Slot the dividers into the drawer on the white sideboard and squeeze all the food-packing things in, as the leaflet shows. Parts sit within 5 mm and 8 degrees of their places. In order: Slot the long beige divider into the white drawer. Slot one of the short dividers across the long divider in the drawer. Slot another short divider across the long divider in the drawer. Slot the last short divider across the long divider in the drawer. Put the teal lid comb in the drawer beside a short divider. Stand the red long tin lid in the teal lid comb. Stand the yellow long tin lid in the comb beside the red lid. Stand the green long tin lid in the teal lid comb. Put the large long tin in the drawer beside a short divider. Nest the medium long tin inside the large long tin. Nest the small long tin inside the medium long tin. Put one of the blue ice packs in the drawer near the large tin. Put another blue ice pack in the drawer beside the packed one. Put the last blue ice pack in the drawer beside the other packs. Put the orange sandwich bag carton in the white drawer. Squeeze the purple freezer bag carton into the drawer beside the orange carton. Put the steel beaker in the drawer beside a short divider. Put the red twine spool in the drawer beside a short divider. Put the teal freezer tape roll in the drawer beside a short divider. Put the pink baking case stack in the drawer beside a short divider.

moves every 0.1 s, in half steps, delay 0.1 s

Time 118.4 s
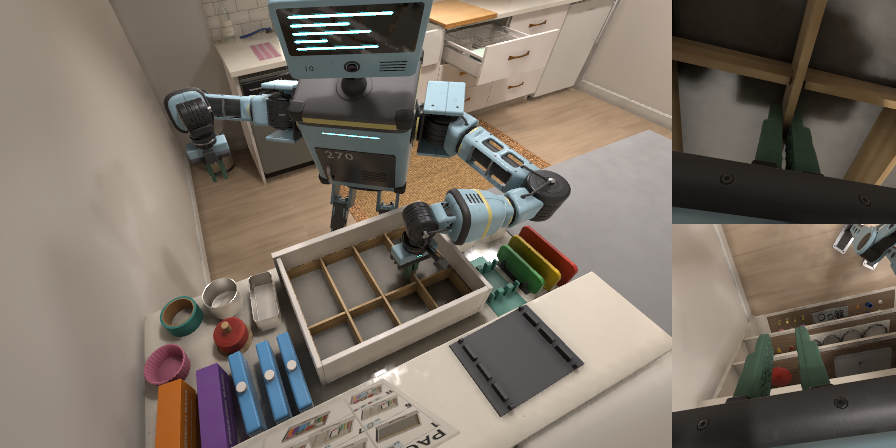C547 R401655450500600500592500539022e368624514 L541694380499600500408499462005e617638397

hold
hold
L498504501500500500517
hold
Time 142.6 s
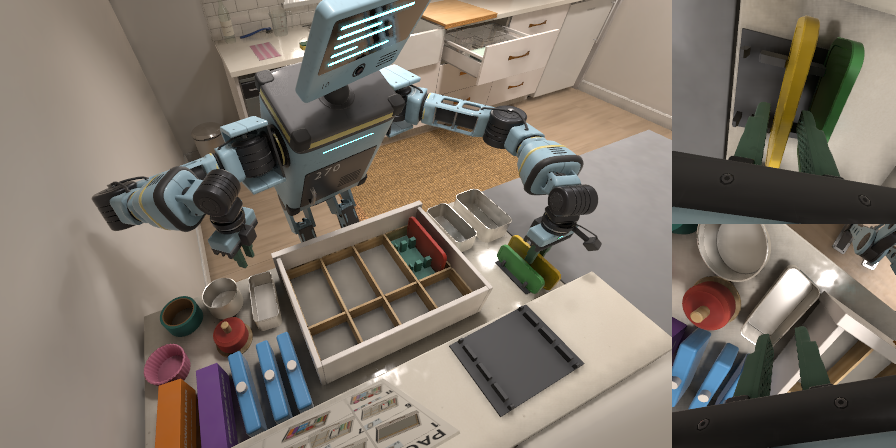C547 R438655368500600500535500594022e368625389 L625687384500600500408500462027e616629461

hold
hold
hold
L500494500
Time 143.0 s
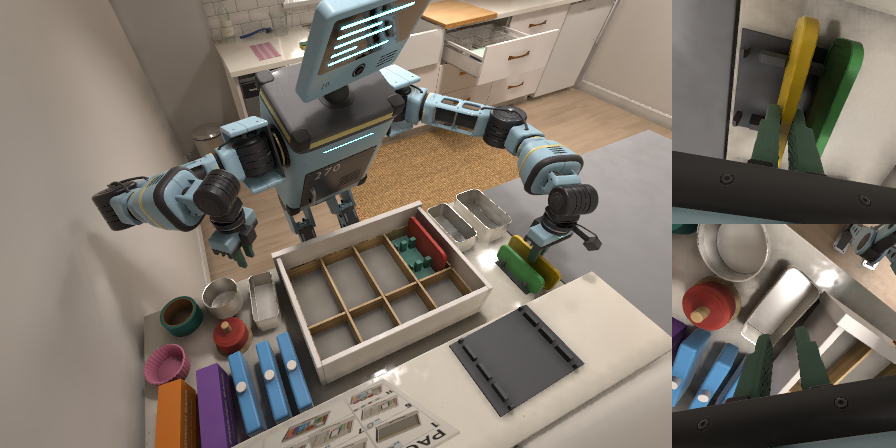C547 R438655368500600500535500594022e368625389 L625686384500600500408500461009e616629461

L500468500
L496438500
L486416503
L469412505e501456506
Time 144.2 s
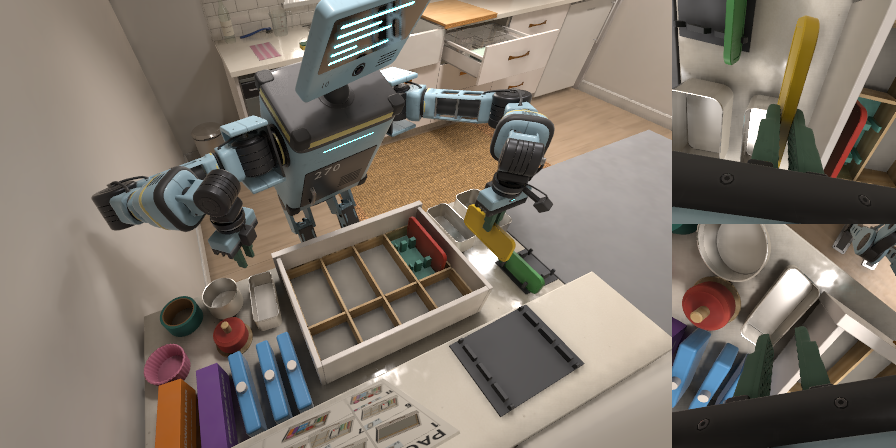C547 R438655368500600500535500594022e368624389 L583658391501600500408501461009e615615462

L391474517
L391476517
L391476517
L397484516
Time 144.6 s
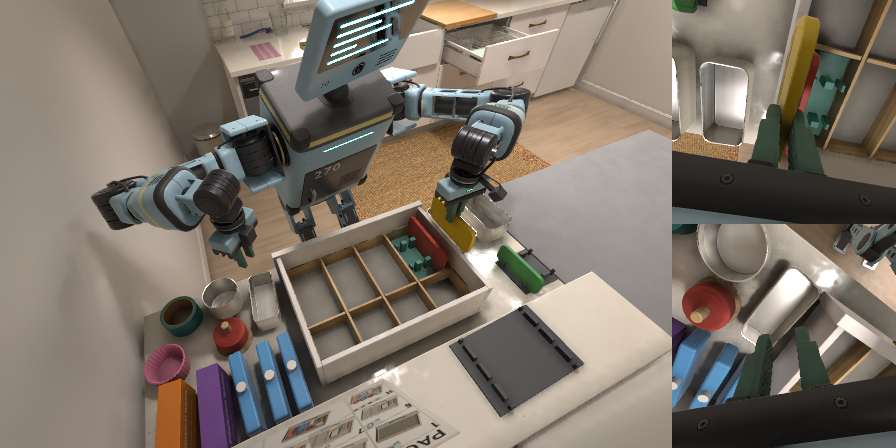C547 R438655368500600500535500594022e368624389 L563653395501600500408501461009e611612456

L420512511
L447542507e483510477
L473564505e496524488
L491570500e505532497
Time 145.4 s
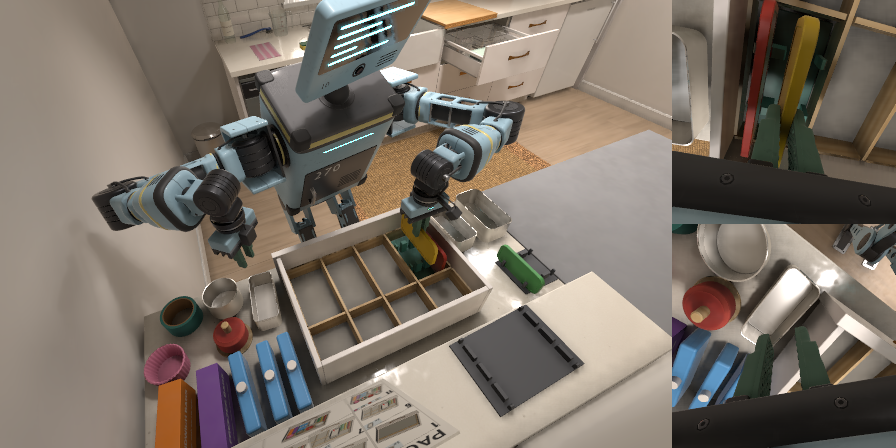C547 R438655368500600500535500594022e368625389 L547670397500600500408500462009e606618449

hold
hold
L502510499
L502520499
L500524500
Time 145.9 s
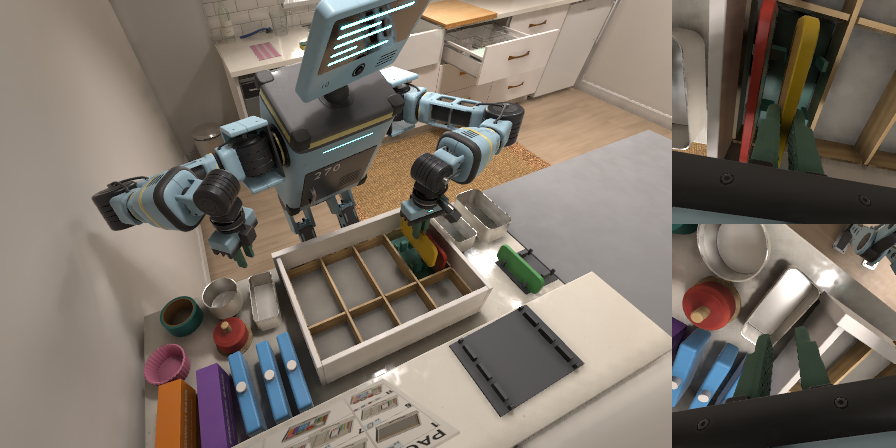C547 R438655368500600500535500594022e368625389 L547672397500600500408500461009e606619449

L500522500
L500528500
L500534500
L500538500
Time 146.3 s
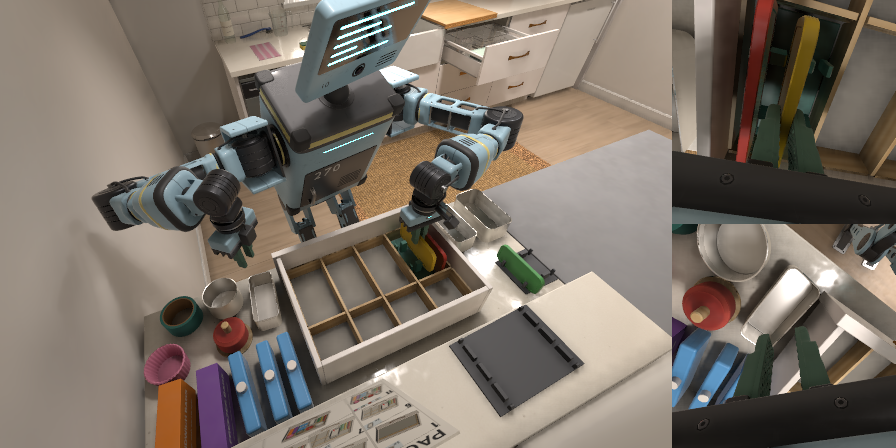C547 R438655368500600500535500594022e368625389 L547678397500600500408500462009e606622448

L500536500
L500522500
L500508500
hold
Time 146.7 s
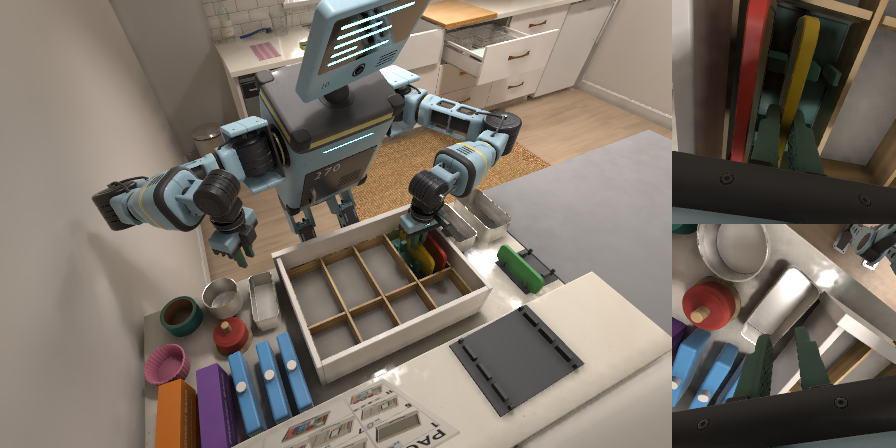C547 R438655368500600500535500594022e368625389 L547684397500600500408500462009e607626448

hold
L500502500499500498506
hold
hold
hold
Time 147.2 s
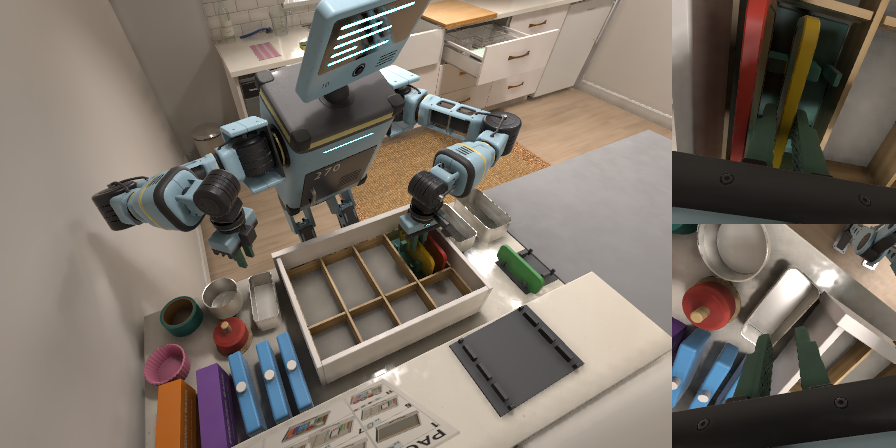C547 R438655368500600500535500594022e368625389 L547684397500600500408500462015e606626448

L500484500
L500458500
L506432499500500500512e504458507
L516416496e502450508
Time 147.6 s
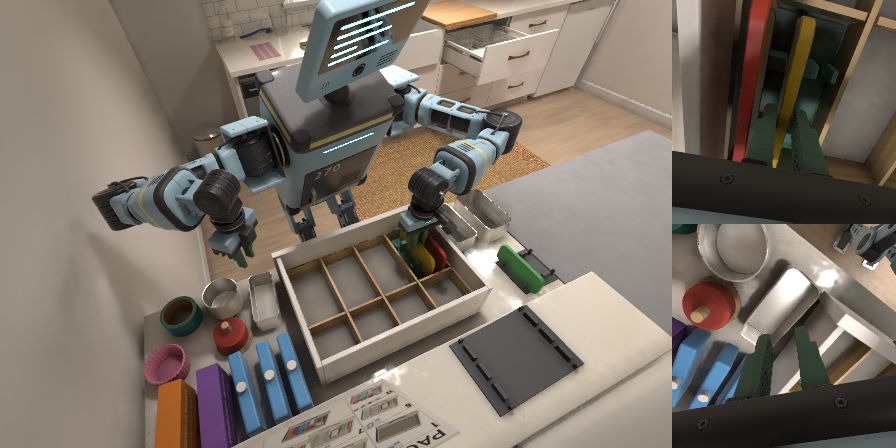C547 R438655368500600500535500594022e368625389 L547680397500600500408500462015e606624448

L538428491e513464520
L569462484e523486531
L593492480501500502500e528502535
L599506477e524506533
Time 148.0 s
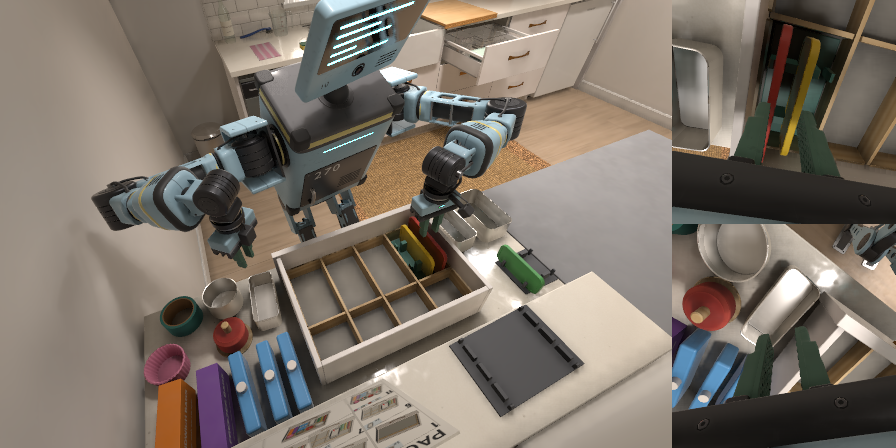C547 R437655368500600500535500594022e368624389 L556666395501600500408500462027e609617452

L599512477
L599512477
L597516478
L599512477
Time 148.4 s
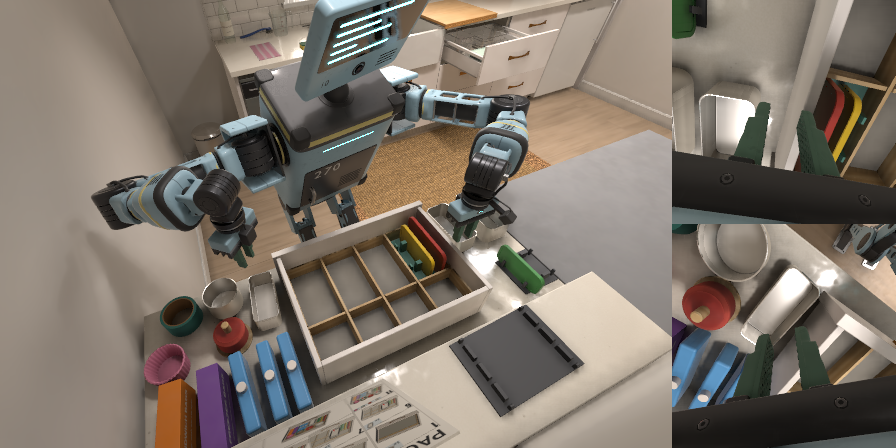C547 R438655368500600500535500594022e368624389 L579669389499600500408500462027e614620460

L599514477
L601514476
L596512476
L594512477
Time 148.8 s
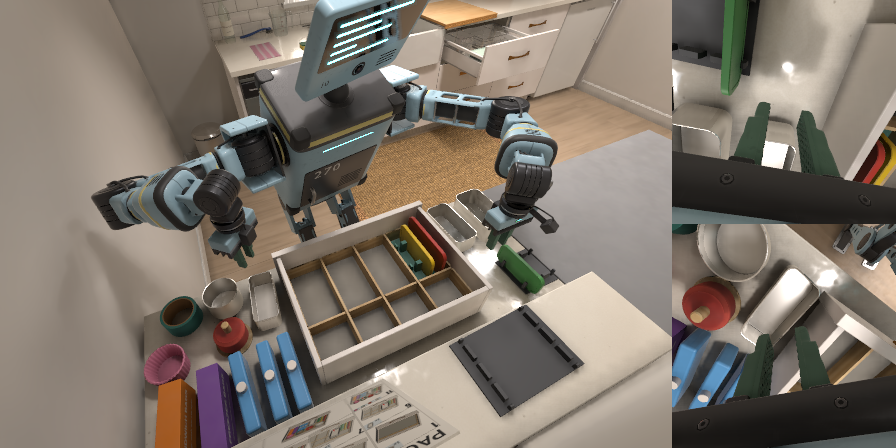C547 R438655368500600500535500594022e368624389 L601671384499600500408499461027e615622460

L578516481
L554524487
L530524493e498504496
hold
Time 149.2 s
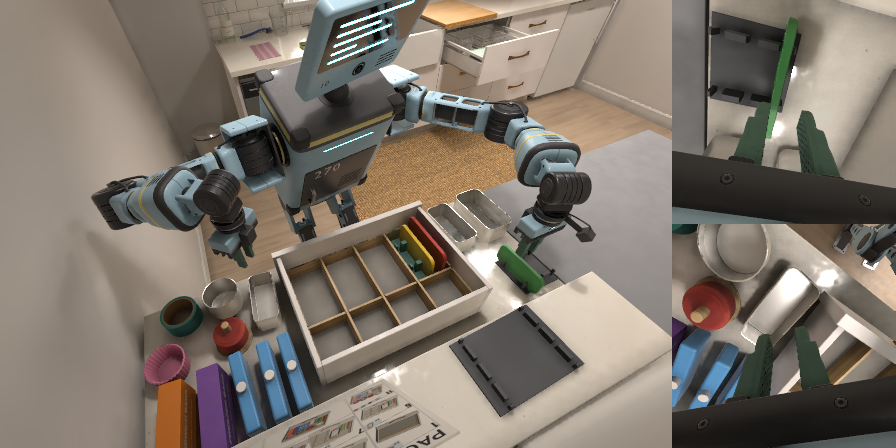C547 R438655368500600500535500594022e368624389 L615675381499600500408499462027e614624459

L502500499
hold
hold
L499520498
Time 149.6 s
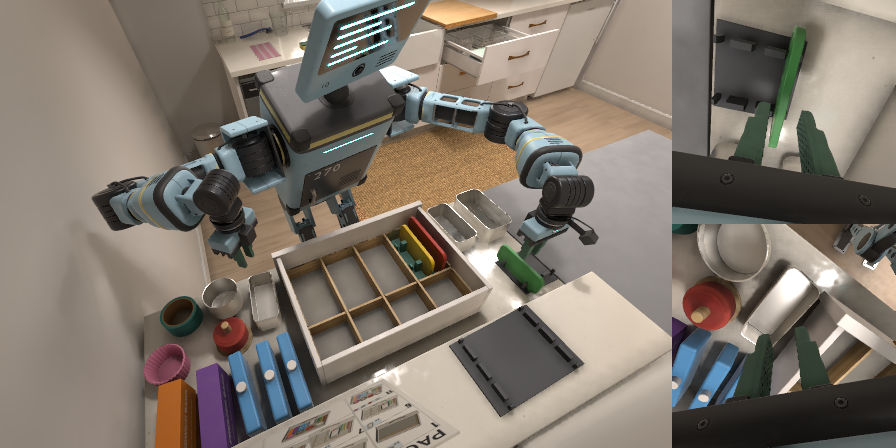C547 R438655368500600500535500594022e368625389 L616676380500600500408500462027e614624458

L499538498
L500548500
L500544500
L500542500
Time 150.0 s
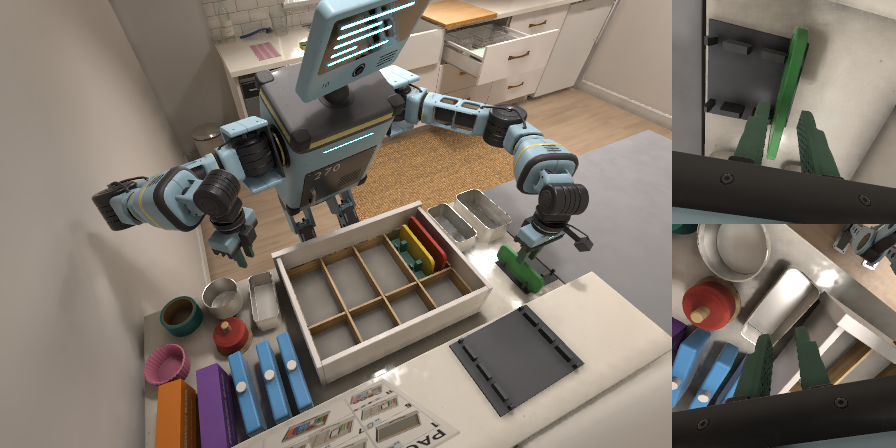C547 R438655368500600500535500594022e368625389 L616683380500600500408500462027e614627458

L500534500
L500520500
hold
hold
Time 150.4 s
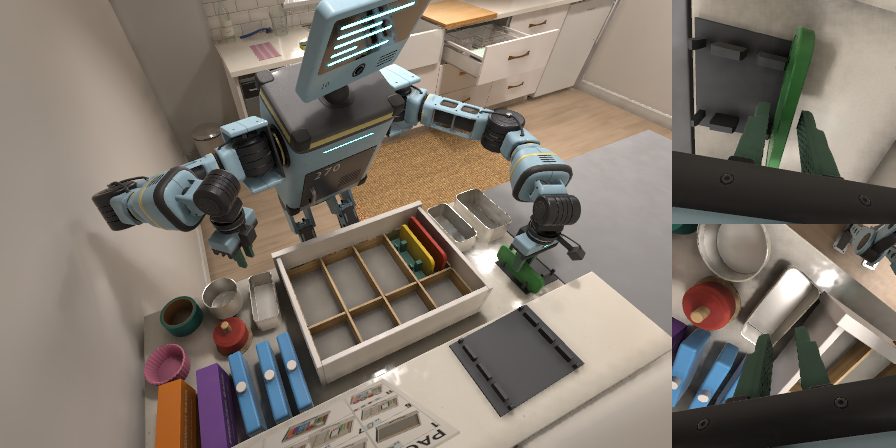C547 R438655368500600500535500594022e368625389 L616690380500600500408500462027e614631458

L500500500500500500481
hold
hold
hold
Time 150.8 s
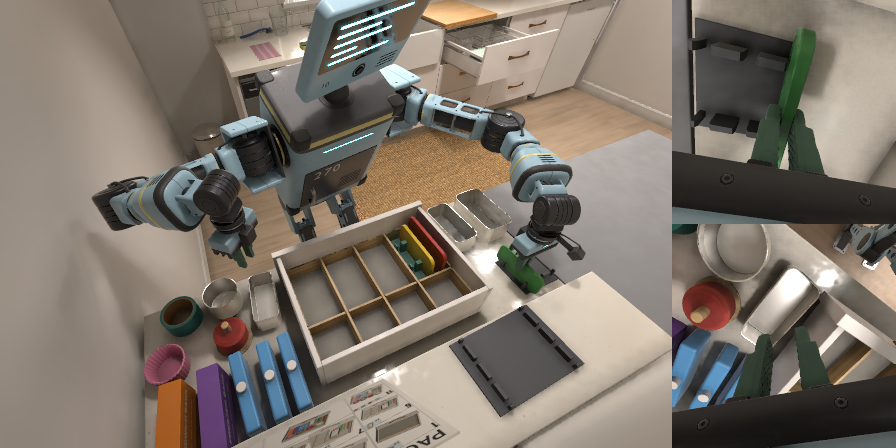C547 R438655368500600500535500594022e368625389 L616690380500600500408500462009e614631458

L500496500
L500470500500500500497
L500442500
L500418500e500456500
L496412502e498452501
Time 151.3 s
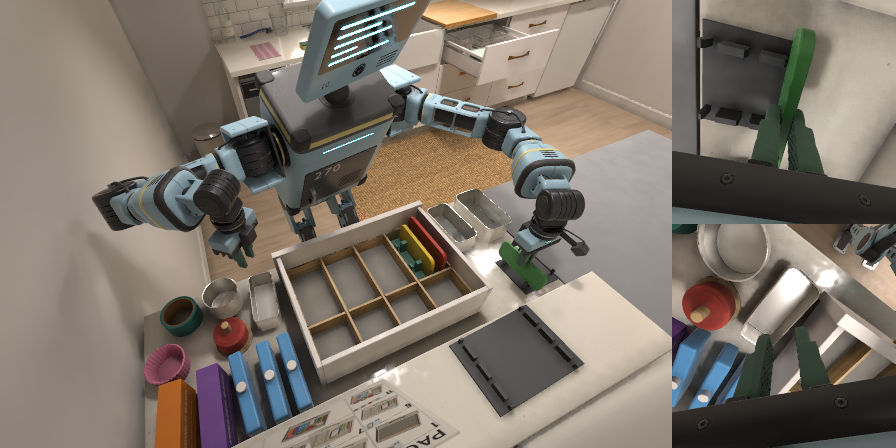C547 R438655368500600500535500594022e368625389 L616682380500600500408500462009e614625458

L483408502e496452497
L464420505
L438442510
L413468515
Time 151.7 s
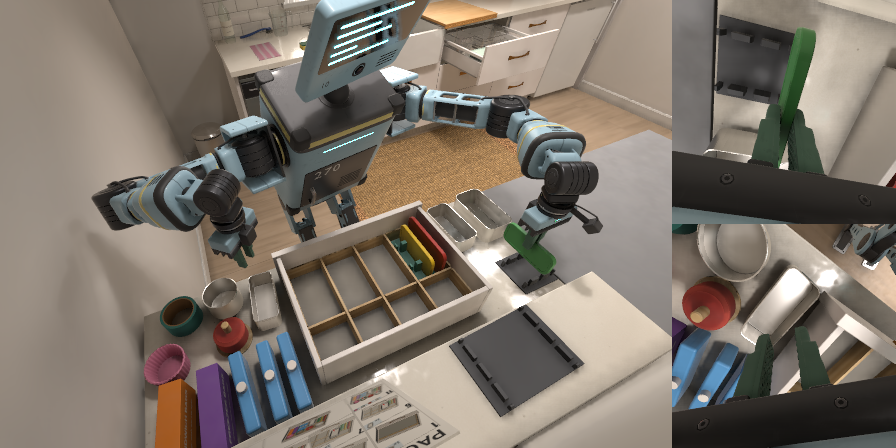C547 R438655368500600500535500594022e368624389 L611664381500600500408500461009e614617459

L400484517
L397490519
L397490519e493488490
L397490516e488484486
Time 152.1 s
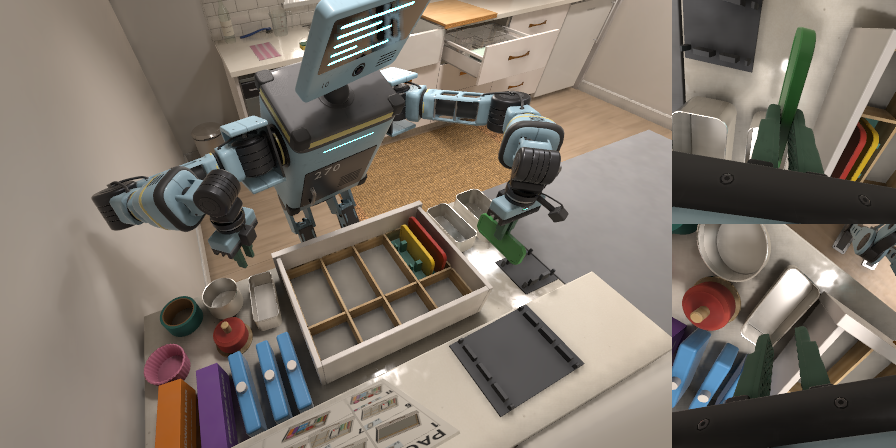C547 R438655368500600500535500594022e368624389 L592660385500600500408500462009e614616459

L396492517
L396490517
L397490519
L397490519
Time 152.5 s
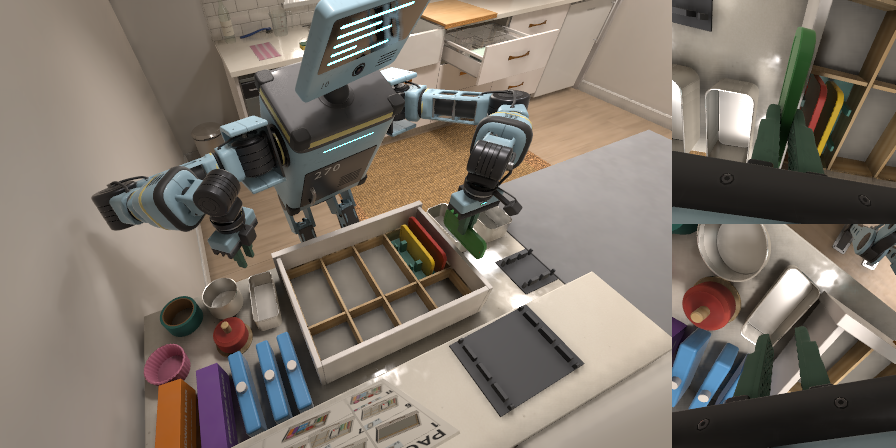C547 R438655368500600500535500594022e368624389 L567658389500600500408500461009e609613453

L398492518
L399496515e464488462
L419516514e470496469
L442538510e478508475
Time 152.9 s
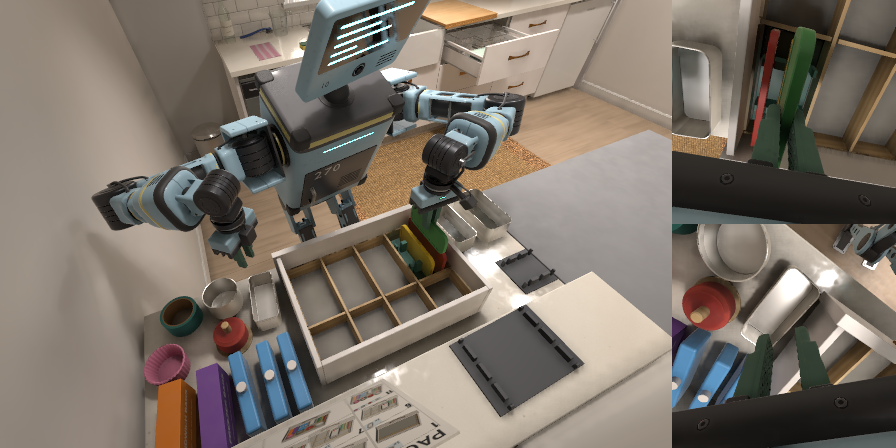C547 R438655368500600500535500594022e368624389 L548657393500600500408500461009e604611447

L469556505
L488564502
L498562501
L500552500
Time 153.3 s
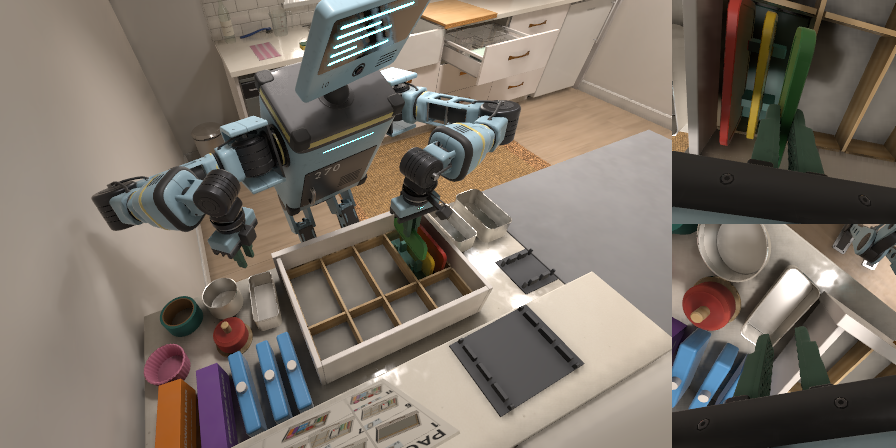C547 R438655368500600500535500594022e368624389 L540667394500600500408500462009e601616443

L502530499
hold
L500500500
hold
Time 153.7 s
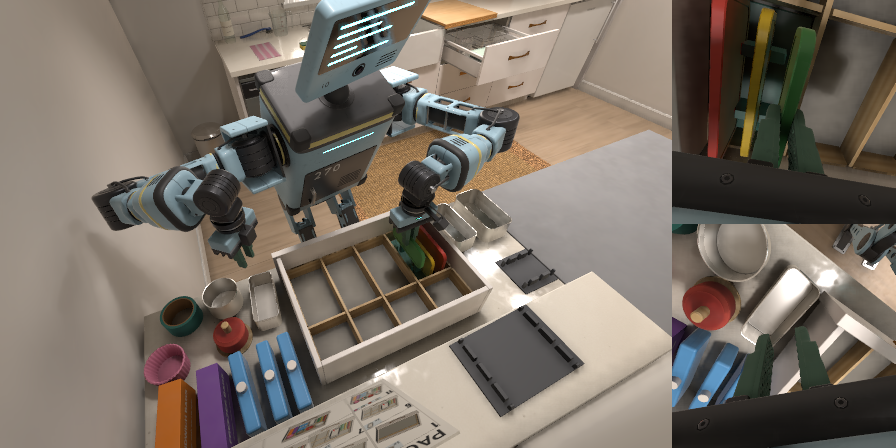C547 R438655368500600500535500594022e368624389 L540674394500600500408500462009e601620443

L500502500
L500510500
L500520500
L500522500
L500522500
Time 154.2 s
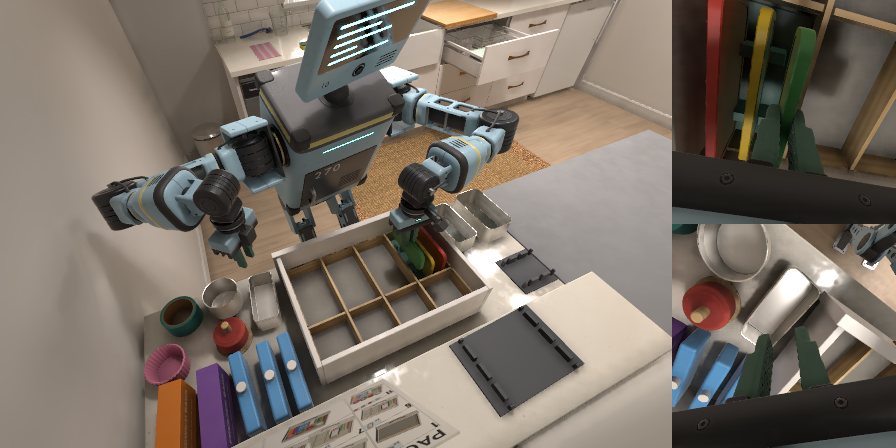C547 R438655368500600500535500594022e368624389 L540677394500600500408500462009e601622443

L500528500
L500534500
L500538500
L500536500
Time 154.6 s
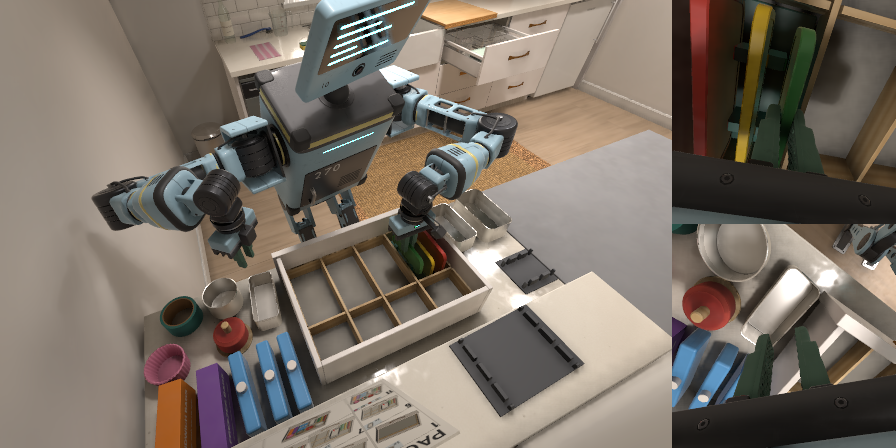C547 R438655368500600500535500594022e368624389 L540683394500600500408500462009e601625443

L500522500
hold
hold
L500502500500500500506
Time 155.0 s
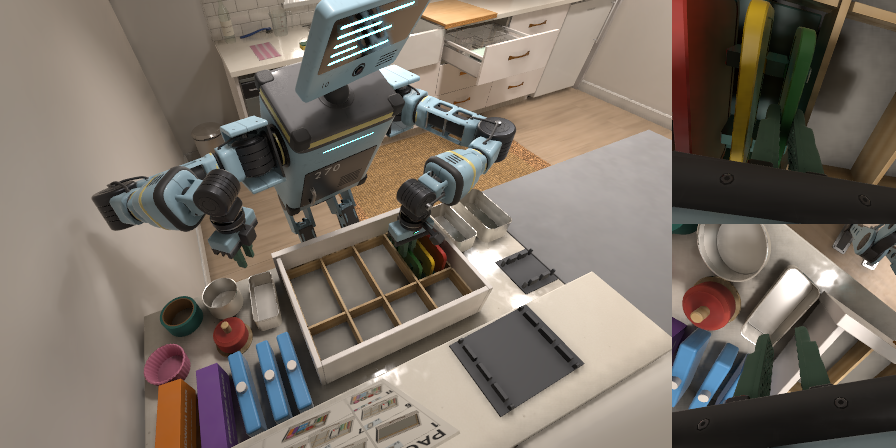C547 R438655368500600500535500594022e368624389 L540687394500600500408500462009e601627443

hold
hold
hold
L500484500e500484500
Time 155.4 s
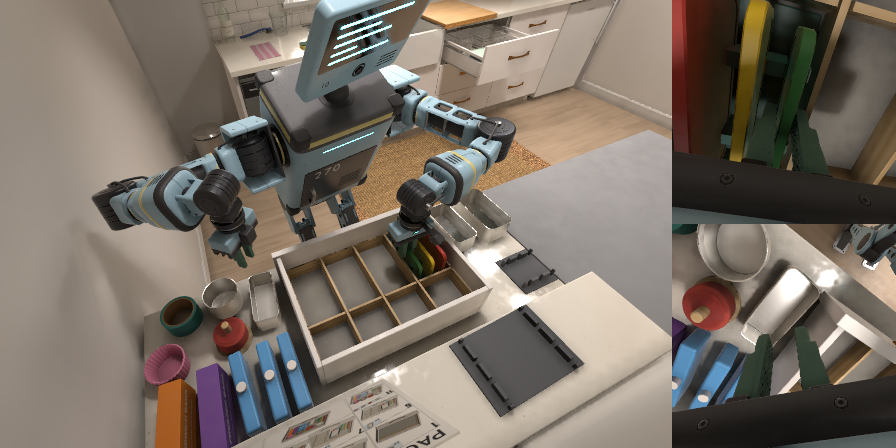C547 R438655368500600500535500594022e368624389 L540687394499600500408499462015e601628443

L500458500e501468502
L503430501
L506412503
L524418515500500500536
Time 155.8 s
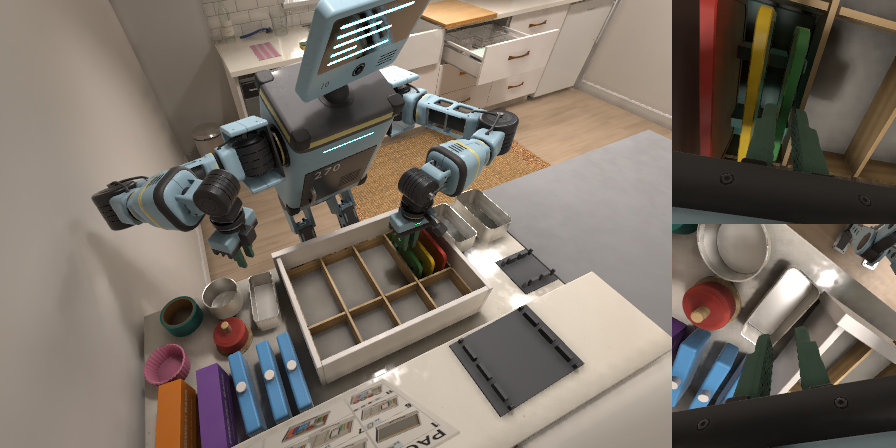C547 R438655368500600500535500594022e368624389 L540677394500600500408500462015e601622443

L552444534
L575474548
L584498553e559500577
L587508553e555504582
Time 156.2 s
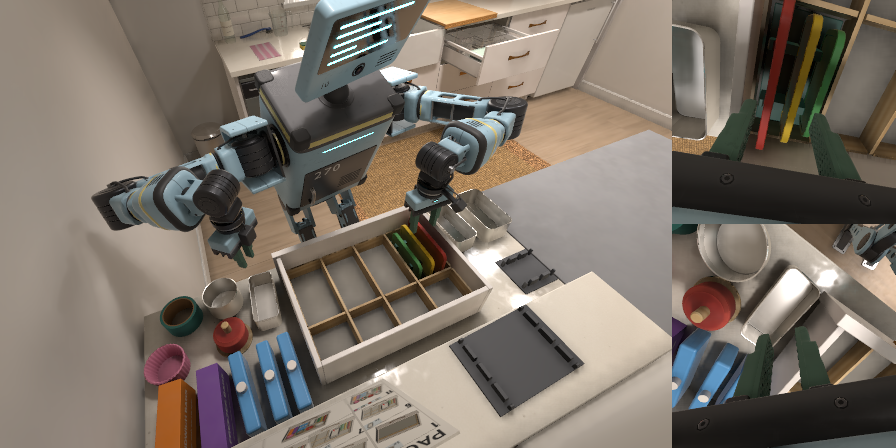C547 R438655368500600500535500594022e368624389 L552667402500600499408499462051e609617452

L586510556e551508588
L586510556
L586510556
L585510554
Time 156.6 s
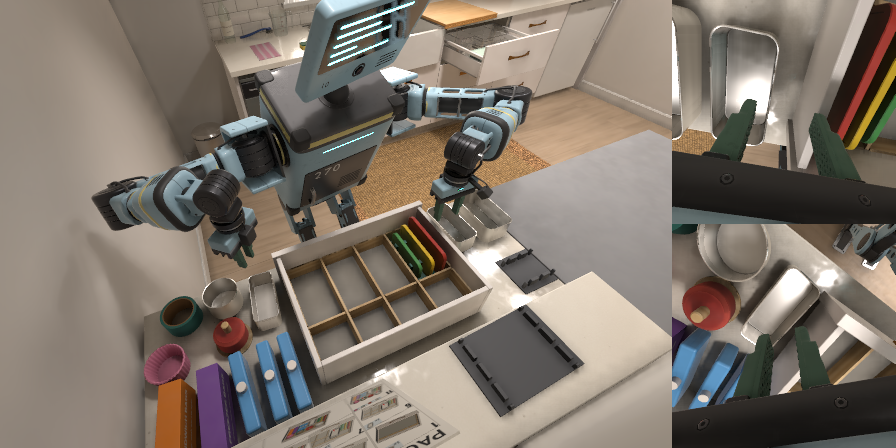C547 R438655368500600500535500594022e368624389 L571669414500600499408499462051e620618472

L585512554
L585510554
L587510553e512506591
L584512553e507502589
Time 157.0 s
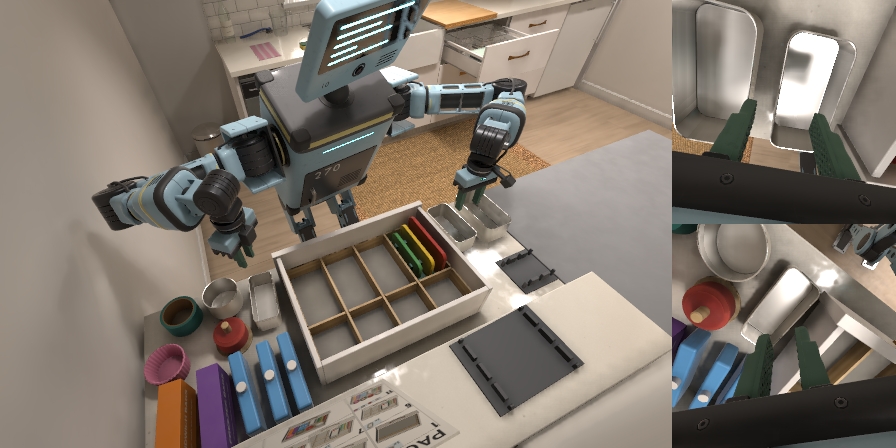C547 R438655368500600500535500594022e368625389 L593671427500600500408500462051e627622497

L581518550
L562528540
L537542523
L515536510
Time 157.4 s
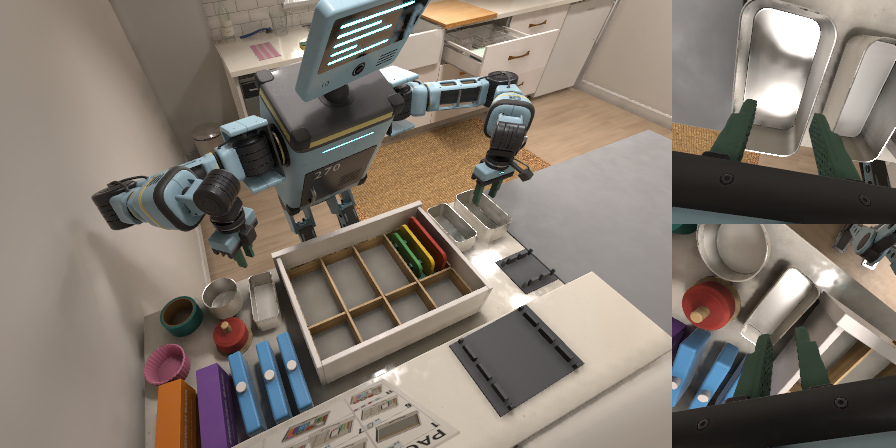C547 R438655368500600500535500594022e368624389 L605676435500600500408500462051e627624509

L504518503
hold
hold
L503522494
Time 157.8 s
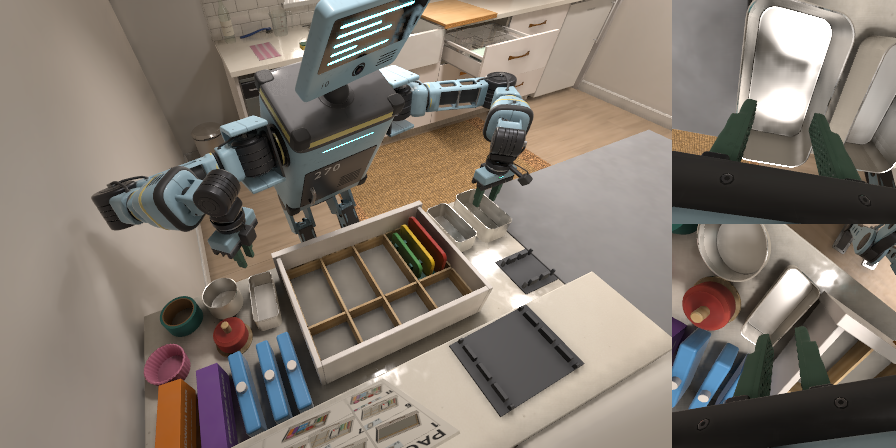C547 R438655368500600500535500594022e368624389 L606680435500600500408500462051e627626511

L504544491
L503552494
L501546497500500500520
L500528500
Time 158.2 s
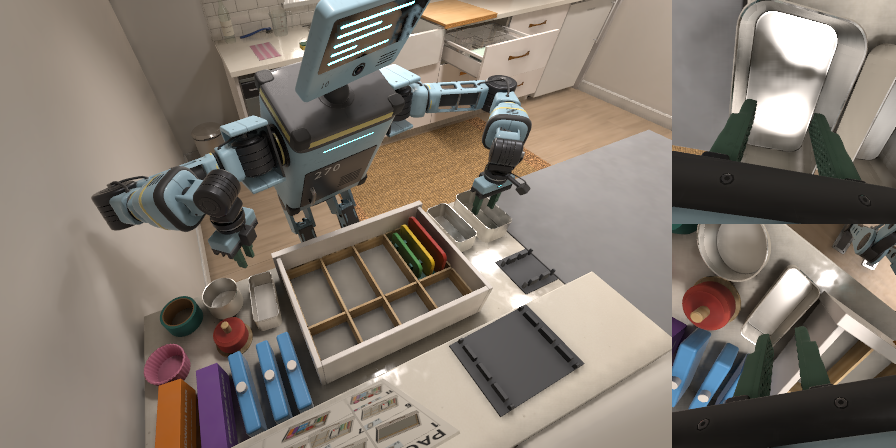C547 R438655368500600500535500594022e368624389 L607688434500600500408500462051e627628510

hold
L500500500
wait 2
L500496500
L500470500
L500438500
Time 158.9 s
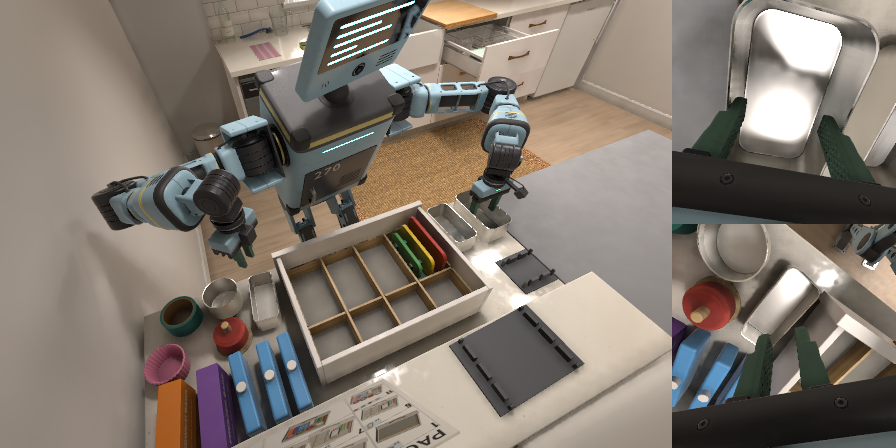C547 R438655368500600500535500594022e368624389 L607690434499600500408500462068e627629509

L500414500
L499404498e500464496
L493402495
L481408490
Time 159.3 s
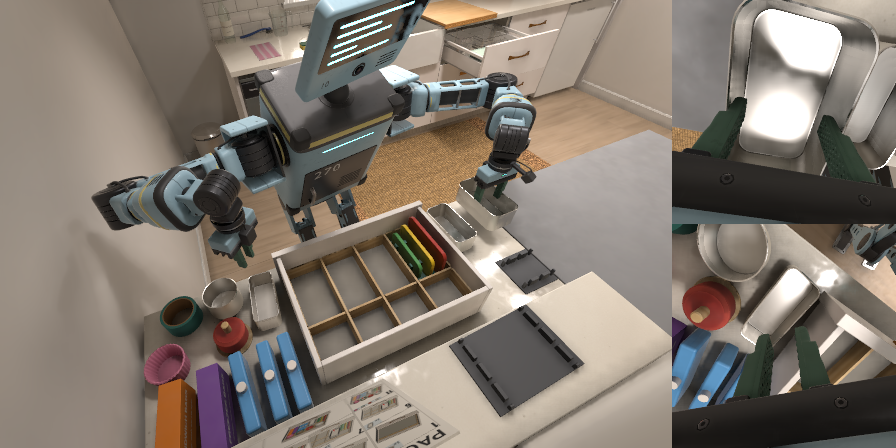C547 R438655368500600500535500594022e368624389 L607674434500600500408500462068e627624509

L454430472
L427454457
L411476448e492476412
L406486446e486472410
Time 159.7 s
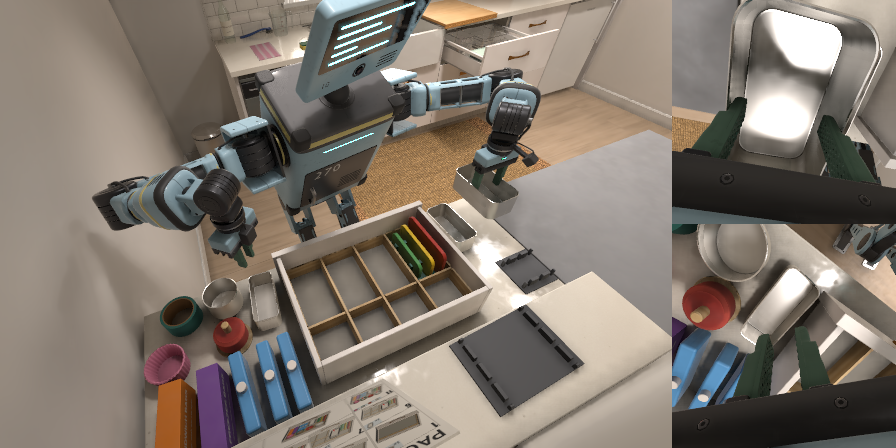C547 R438655368500600500535500594022e368625389 L598659429500600500408500461068e627618500

L405488444
L403488445
L405490444500500500500
L405490444
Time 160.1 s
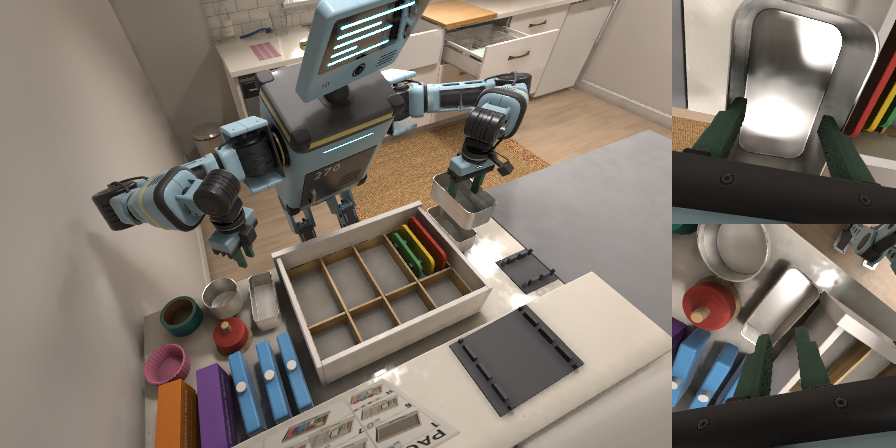C547 R438655368500600500535500594022e368625389 L574656416500600500408500461068e620612474

L406488446e451478408
L406488446e444476412
L406488446e440478416
L407490448
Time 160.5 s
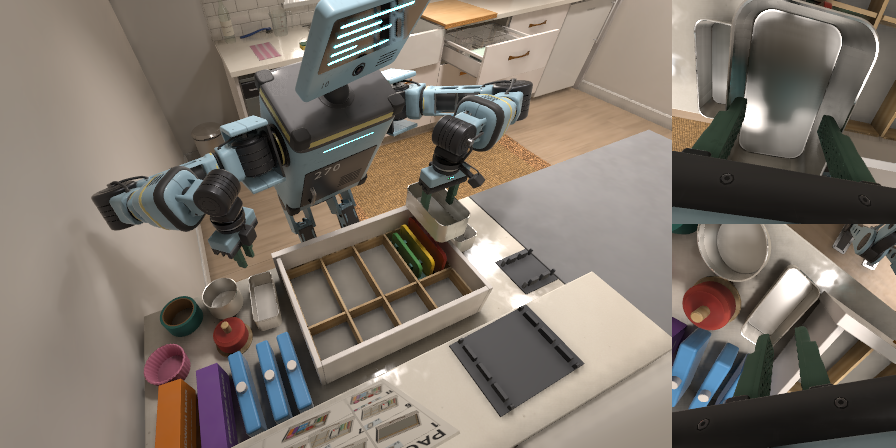C547 R438655368500600500535500594022e368624389 L556654405501600500408501461068e612609459

L404490447
L406488446
L409498448
L420512452e429496447
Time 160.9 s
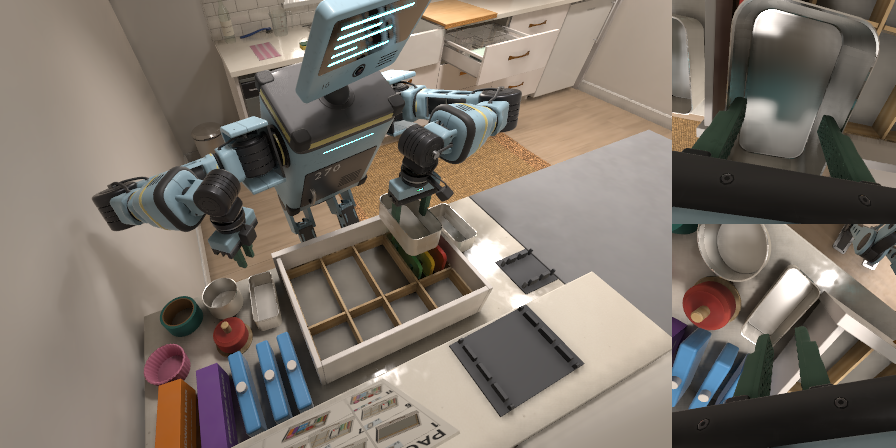C547 R438655368500600500535500594022e368625389 L536652394500600501408501461068e597606442

L446536467
L471556484
L490570494
L499568498
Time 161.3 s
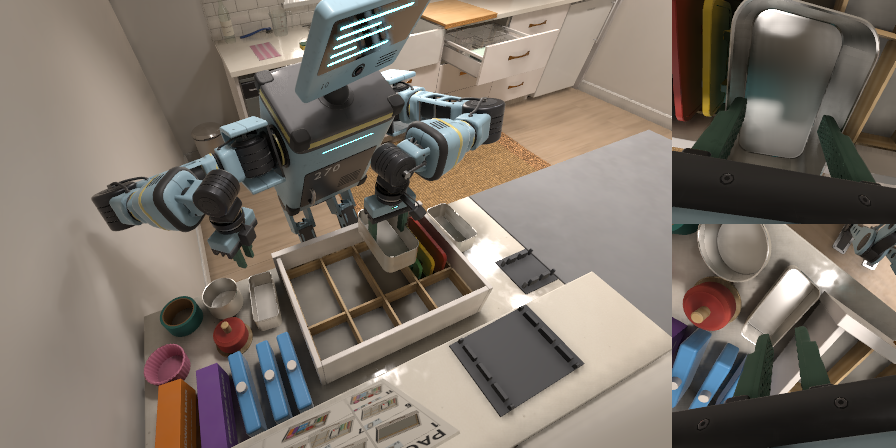C547 R437655368500600500535500594022e368625389 L523659387500600501408500461068e586608433

L501564502
L501552502
L503530501
L502510499
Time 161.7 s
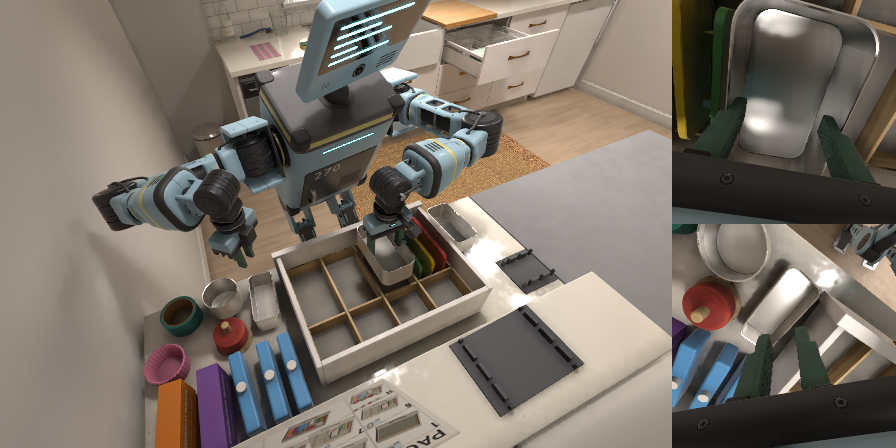C547 R438655368500600500535500594022e368625389 L523673387500600500408500462068e586616432

L500500500
hold
L500500500
L500510500
L500520500
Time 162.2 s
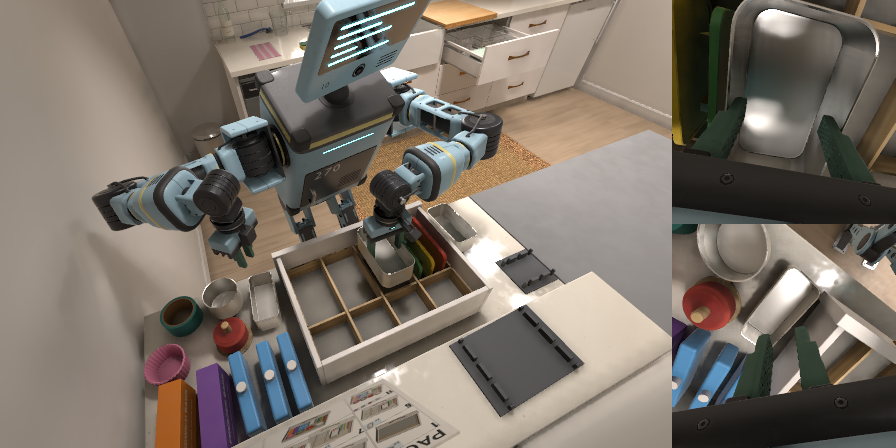C547 R438655368500600500535500594022e368625389 L523674387500600500408500462068e587617432

L500524500e500506500
L500524500
L500530500498500501500
L500538500
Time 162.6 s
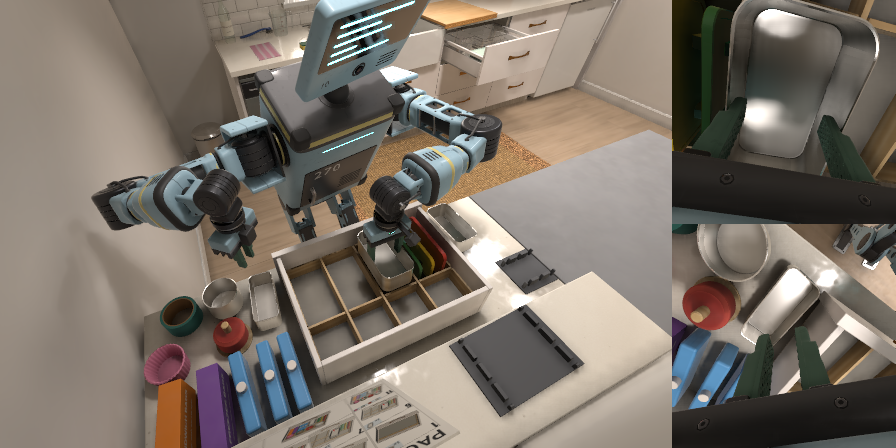C547 R438655368500600500535500594022e368624389 L523679387500600500408500462068e586619432

L500540500
L498540501
L500522500
L500506500
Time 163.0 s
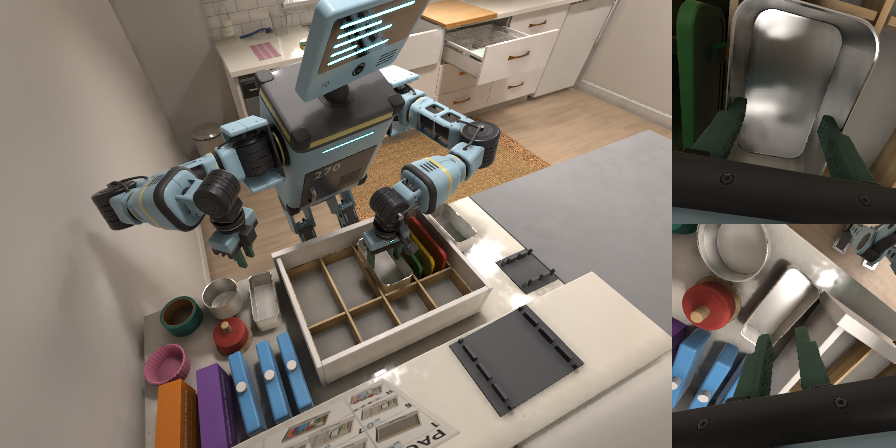C547 R438655368500600500535500594022e368624389 L523687387499600499408499461068e587624432

hold
hold
R500502500500506500500 L500502500502500499490
R500504500500516500500 L500498500502500499490
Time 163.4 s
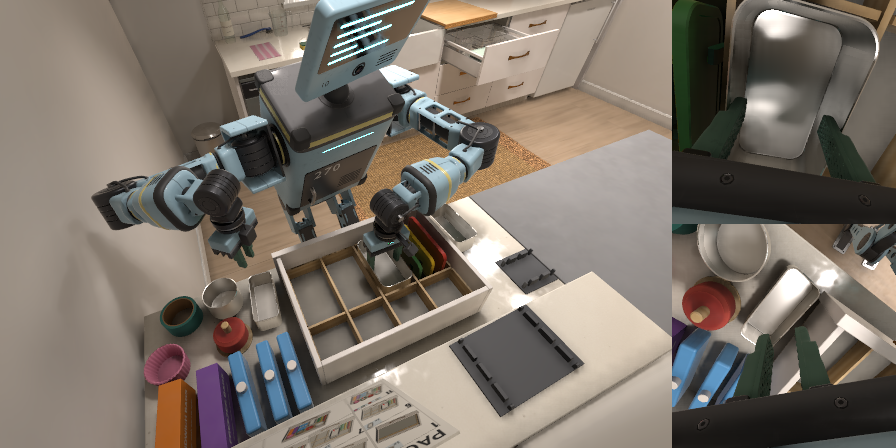C547 R438655368500600500536500593022e368624389 L523688387499600499408499461068e587624432

R501504497500524500500 L500472500500500500490
R501506497500530500500 L503440501500500500479
R502506499500534500500 L511418508e510450510
R500508500500536500500 L525416516e522446520
